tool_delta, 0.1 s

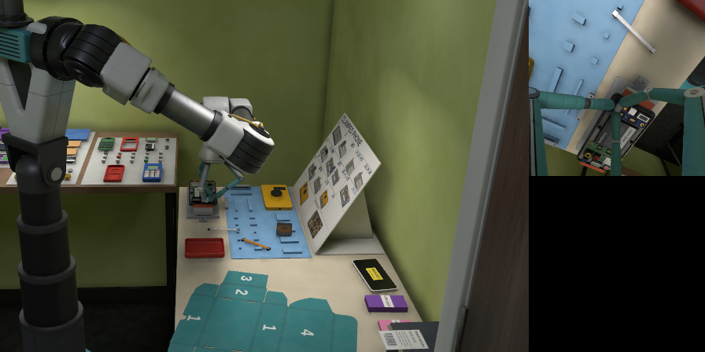R -114 846 1743, 0 100 1, -100 0 -9, 11, tips 0 -10 165, 11 5 167, -12 5 167. Base. Camera 1677, 2 39 92, 100 -4 0

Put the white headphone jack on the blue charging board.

R500500504500500499489t500500500i496500499m504499498 B500500500
